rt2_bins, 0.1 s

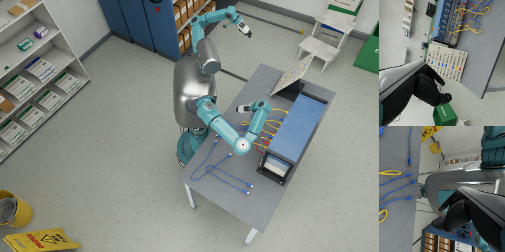R 312 -141 1025, 1 62 -78, -100 2 0, 14, tips 16 26 124, 15 68 125, 6 43 74. L 425 406 1172, 40 27 -88, -59 81 -1, 15, tips 15 -26 124, 15 -68 125, 6 -44 74. Base. Camera 28 -1159 2526, -4 52 -85, 99 -6 -9

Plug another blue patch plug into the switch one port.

0 123 131 120 128 126 142 217 128 128 128 128 128 128 128 128 128 128 128 128 128 128 128 215 128 128 128 128 128 128 128 128 128 128 128 128
